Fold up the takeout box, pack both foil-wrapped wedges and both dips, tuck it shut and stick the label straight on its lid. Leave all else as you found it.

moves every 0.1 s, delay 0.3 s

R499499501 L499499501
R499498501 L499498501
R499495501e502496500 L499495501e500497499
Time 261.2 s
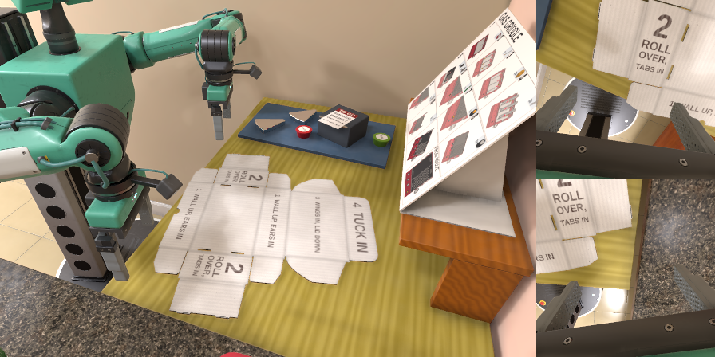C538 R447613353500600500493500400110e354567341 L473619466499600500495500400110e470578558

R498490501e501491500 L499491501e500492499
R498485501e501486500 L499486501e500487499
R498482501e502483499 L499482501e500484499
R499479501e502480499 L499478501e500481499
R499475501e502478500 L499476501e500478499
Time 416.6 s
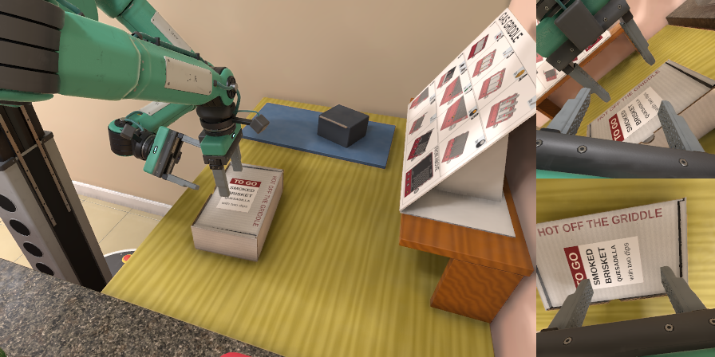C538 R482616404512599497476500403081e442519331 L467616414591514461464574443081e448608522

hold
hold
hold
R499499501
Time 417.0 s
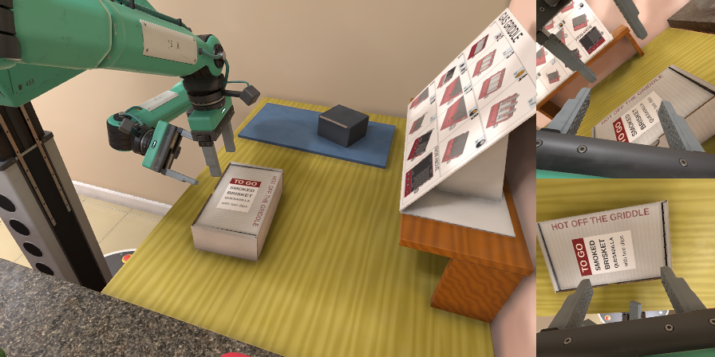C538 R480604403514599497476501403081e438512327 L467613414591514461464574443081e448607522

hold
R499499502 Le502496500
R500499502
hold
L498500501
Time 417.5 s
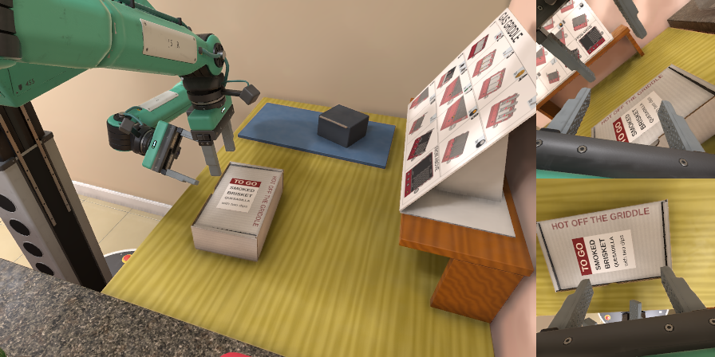C538 R480604403513599497476500403081e438512328 L467613414591514461464574443081e448607522

hold
hold
hold
hold
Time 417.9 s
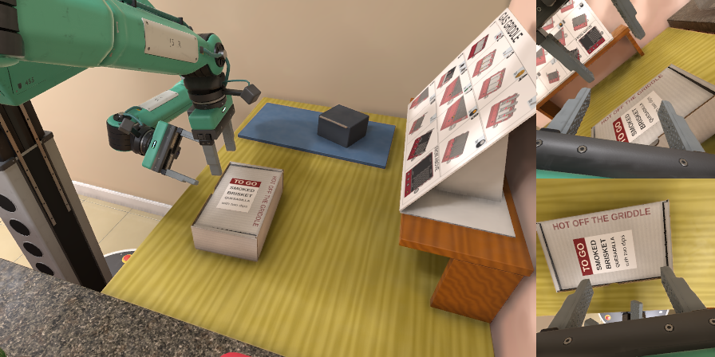C538 R480604404513599497476500403081e438512328 L467613414591514461464574443081e449607522

hold
hold
hold
L499499500
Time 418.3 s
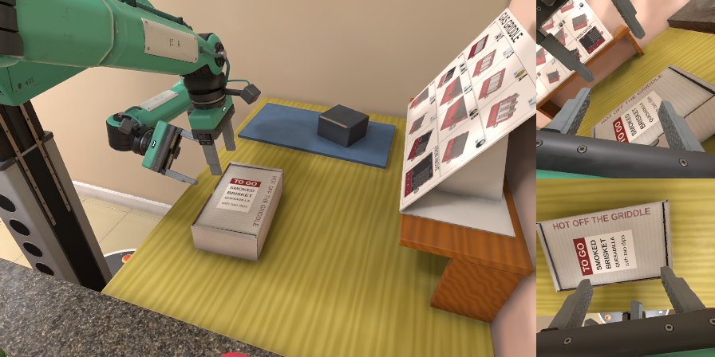C538 R480604404513599497476500403081e438512328 L467613414591514461464574443081e448607522

hold
hold
hold
hold
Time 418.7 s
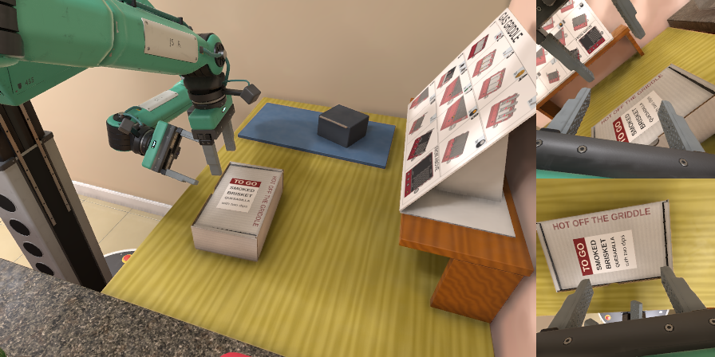C538 R480604404513599497476500403081e438512328 L467613414591514461464574443081e448607522

done
